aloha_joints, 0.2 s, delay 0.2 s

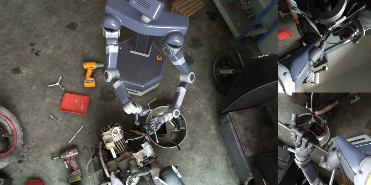R joints -17 58 -27 49 60 -92 108, 483 196 386, -41 87 -26, 11 -24 -97, 11, tips 17 28 106, 17 66 108, 7 43 74, -10 40 66, -22 39 59. L joints 64 44 -86 66 -17 48 -110, 611 207 432, 54 -45 71, -38 62 68, 0, tips 54 -100 78, 23 -47 56, 5 -45 53, -13 -42 47, -29 -42 44. Torso joints 23. Base. Camera 883 43 1641, -38 2 -92, -21 97 11
[1.119, 0.774, -1.505, 1.152, -0.293, 0.835, -1.914, 0.00, 0.054, -0.100, 0.078, 0.023, -0.047, 0.056, 0.005, -0.045, 0.053, -0.013, -0.042, 0.047, -0.029, -0.042, 0.044, -0.295, 1.006, -0.476, 0.859, 1.050, -1.613, 1.878, 0.12, 0.017, 0.028, 0.106, 0.017, 0.066, 0.108, 0.007, 0.043, 0.074, -0.010, 0.040, 0.066, -0.022, 0.039, 0.059, 0.023, 0.000, 0.000, 0.000]

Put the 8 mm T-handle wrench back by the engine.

[1.120, 0.777, -1.508, 1.154, -0.292, 0.830, -1.904, 0.00, 0.055, -0.099, 0.078, 0.023, -0.049, 0.054, 0.005, -0.048, 0.052, -0.013, -0.045, 0.046, -0.030, -0.044, 0.043, -0.336, 1.098, -0.461, 0.676, 1.059, -1.572, 1.802, 0.12, 0.018, 0.028, 0.107, 0.017, 0.065, 0.108, 0.007, 0.043, 0.073, -0.010, 0.040, 0.066, -0.022, 0.039, 0.059, 0.023, 0.000, 0.000, 0.000]
